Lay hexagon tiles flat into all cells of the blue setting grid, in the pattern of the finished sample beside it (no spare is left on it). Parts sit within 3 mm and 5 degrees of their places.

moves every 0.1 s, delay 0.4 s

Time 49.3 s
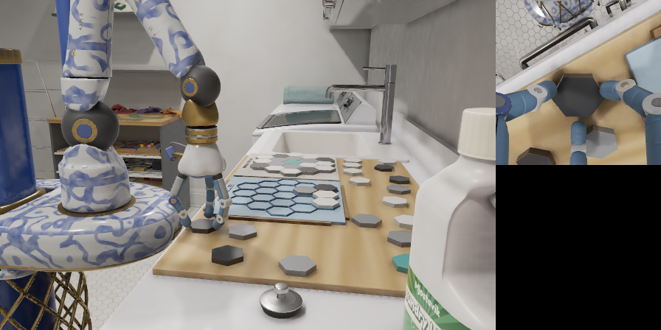C515 R475572439500600500594500535050t500467647i529517647m472517647e428446460

R500501500
R500500500
Rt500506498
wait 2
R500500500
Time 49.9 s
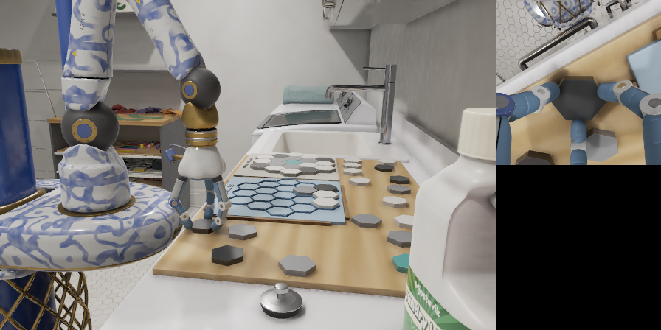C515 R475572439500600500594500535044t500470647i526515646m475515646e428446461

hold
hold
Rt500505499i493496498m507496498
Ri492496497m508496497
Rt500505499i491495497m509495497
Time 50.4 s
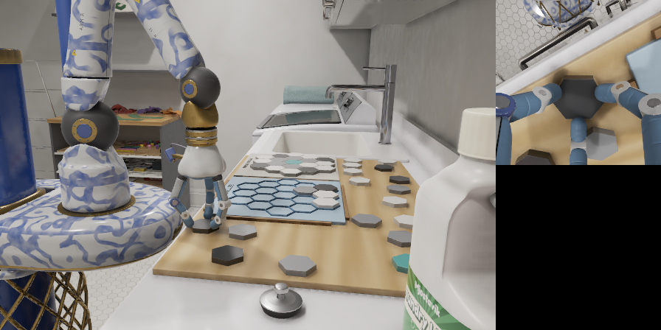C515 R475572439500600500594500535038t500474645i524514646m477513646e428446461

Rt500506498i490494496m510495496
Ri488494496m511494496
Rt500507497i487493495m512493495
Rt500508497i486493494m513493494
Rt500509497i485492494m514492494
R499500500t500510496i484491493m515492493
Rt500511496i483491493m517491493
R500499500t500512495i482490492m518490492
R500498500t500513495i481490491m519490491
R500496500t500514494i480489490m519489490
R501493501t500515494i479488490m520489490
R505488503i478488489m521488489
